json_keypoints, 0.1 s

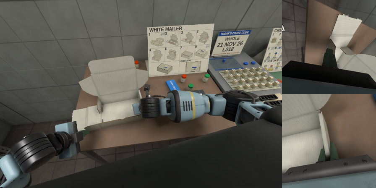R 477 -113 828, 55 -2 -83, -3 -100 0, 9. L 390 165 868, 48 -28 -83, 87 -1 50, 0. Base. Head -15 52. Camera 153 -19 1367, 60 -16 -79, -26 -97 0
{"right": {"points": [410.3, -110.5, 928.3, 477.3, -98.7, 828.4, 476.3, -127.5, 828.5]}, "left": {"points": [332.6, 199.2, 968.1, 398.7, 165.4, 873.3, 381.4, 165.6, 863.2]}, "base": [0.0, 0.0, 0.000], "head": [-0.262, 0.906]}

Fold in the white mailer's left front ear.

{"right": {"points": [410.5, -110.5, 923.5, 477.1, -103.4, 823.4, 476.5, -123.4, 823.6]}, "left": {"points": [371.9, 193.9, 959.3, 437.8, 160.1, 864.3, 420.3, 160.3, 854.2]}}
